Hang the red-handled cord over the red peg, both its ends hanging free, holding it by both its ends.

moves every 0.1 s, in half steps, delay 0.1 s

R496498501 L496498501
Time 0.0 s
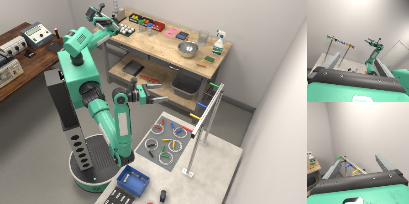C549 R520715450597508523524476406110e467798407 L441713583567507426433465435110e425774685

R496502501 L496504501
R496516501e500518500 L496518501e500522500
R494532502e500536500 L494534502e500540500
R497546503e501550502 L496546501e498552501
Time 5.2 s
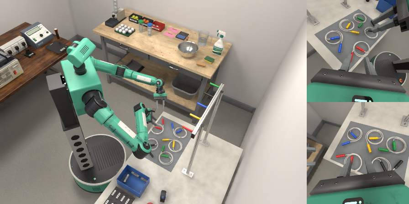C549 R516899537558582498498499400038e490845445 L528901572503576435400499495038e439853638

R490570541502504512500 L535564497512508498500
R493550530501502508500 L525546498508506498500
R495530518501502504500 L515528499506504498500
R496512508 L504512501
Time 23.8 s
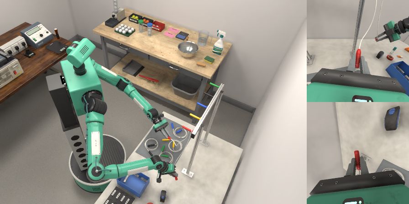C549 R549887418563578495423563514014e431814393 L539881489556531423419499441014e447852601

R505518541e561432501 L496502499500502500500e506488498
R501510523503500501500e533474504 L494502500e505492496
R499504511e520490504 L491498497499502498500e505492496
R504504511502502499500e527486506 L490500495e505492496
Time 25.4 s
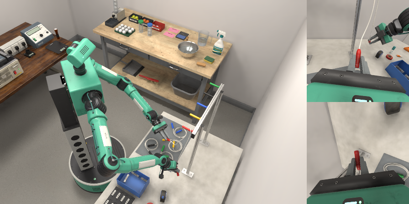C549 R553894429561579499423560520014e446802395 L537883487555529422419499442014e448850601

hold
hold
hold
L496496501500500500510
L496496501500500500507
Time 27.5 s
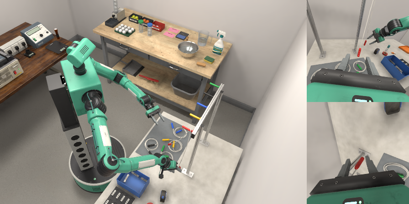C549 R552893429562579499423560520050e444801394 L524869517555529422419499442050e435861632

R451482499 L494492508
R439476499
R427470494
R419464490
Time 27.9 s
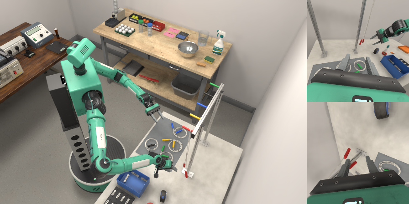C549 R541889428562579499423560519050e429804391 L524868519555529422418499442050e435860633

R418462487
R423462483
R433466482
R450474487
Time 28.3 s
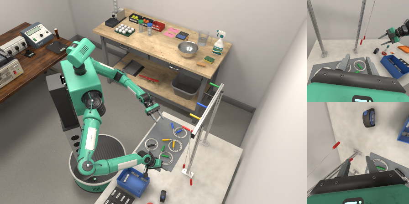C549 R524881425562579499423561520050e409803391 L523868519555529422418500442050e435860633

R468482491 L499498503
R484490497
hold
hold
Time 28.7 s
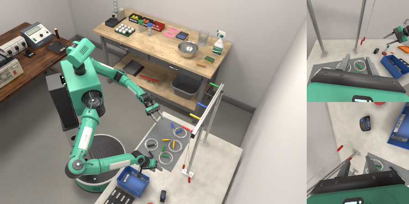C549 R519878423562579499423560520050e404801391 L524868519555529422418500442050e435860634

hold
hold
R496496499
R496498499
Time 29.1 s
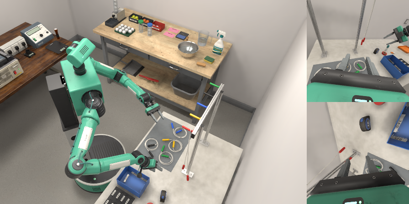C549 R519878423562579499423560520050e404801391 L524868519555529422418499442050e435860634

hold
hold
hold
hold
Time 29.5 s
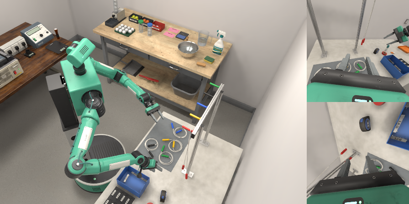C549 R518878423562579499423560520050e404801391 L524868519555529422418499442050e435860634

hold
hold
hold
hold
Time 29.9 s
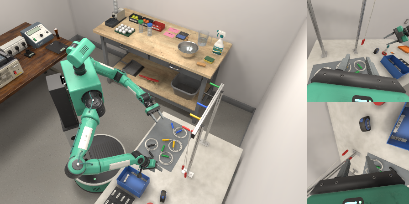C549 R518878423562579499423560520050e404801391 L524868519555529422418499442050e435860634

hold
hold
hold
hold
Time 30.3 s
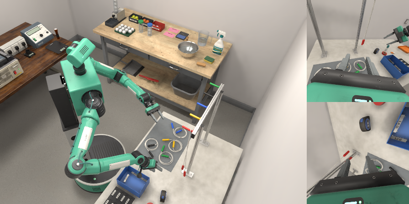C549 R518878423562579499423560520050e404801391 L524868519555529422418499442050e435860634

hold
hold
hold
hold
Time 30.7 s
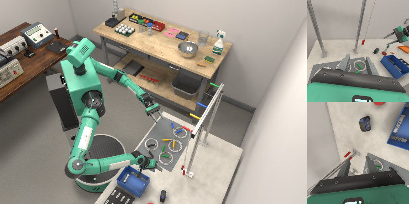C549 R518878423562579499423560520050e404801391 L524868519555529422418499442050e435860634

hold
hold
hold
hold
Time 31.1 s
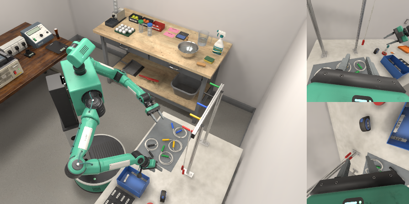C549 R518878423562579499423560520050e404801391 L524868519555529422418499442050e435860634

hold
hold
hold
hold
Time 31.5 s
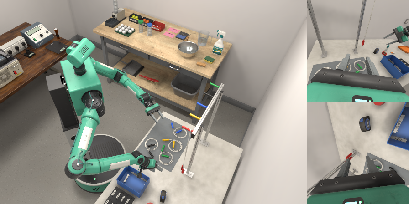C549 R518878423562579499423560520050e404801391 L524868519555529422418499442050e435860634

hold
hold
hold
hold
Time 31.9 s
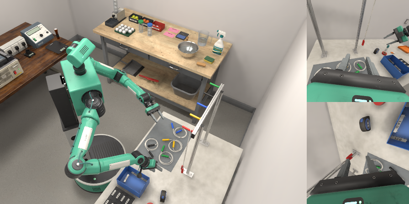C549 R518878423562579499423560520050e404801391 L524868519555529422418499442050e435860634

hold
hold
hold
hold
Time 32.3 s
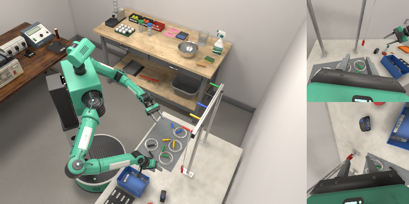C549 R518878423562579499423560520050e404801391 L524868519555529422418499442050e435860634

hold
hold
hold
hold
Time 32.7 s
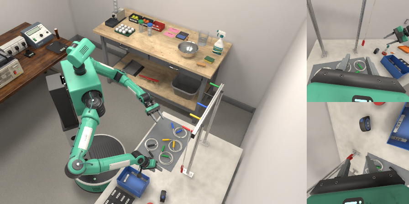C549 R518878423562579499423560520050e404801391 L524868519555529422418499442050e435860634

hold
hold
hold
hold
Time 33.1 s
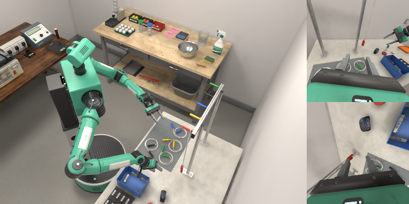C549 R518878423562579499423560520050e404801391 L524868519555529422418499442050e435860634

hold
hold
hold
hold
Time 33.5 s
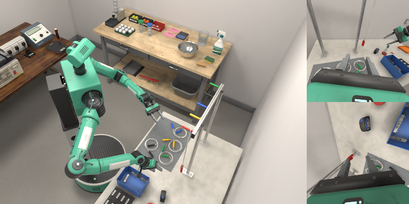C549 R518878423562579499423560520050e404801391 L524868519555529422418499442050e435860634

hold
hold
hold
hold
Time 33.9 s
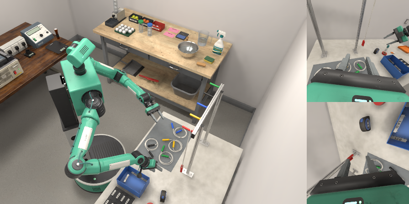C549 R518878423562579499423560520050e404801391 L524868519555529422418499442050e435860634

hold
hold
hold
hold
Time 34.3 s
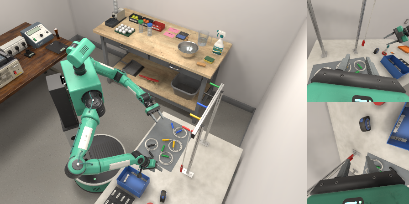C549 R518878423562579499423560520050e404801391 L524868519555529422418499442050e435860634

hold
hold
hold
hold
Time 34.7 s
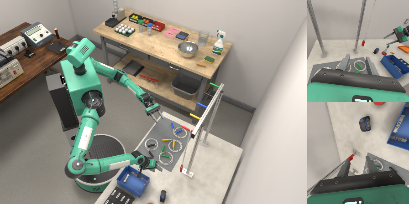C549 R518878423562579499423560520050e404801391 L524868519555529422418499442050e435860634

hold
hold
hold
hold
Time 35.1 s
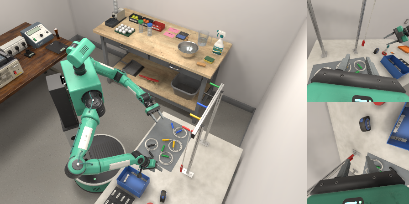C549 R518878423562579499423560520050e404801391 L524868519555529422418499442050e435860634

done
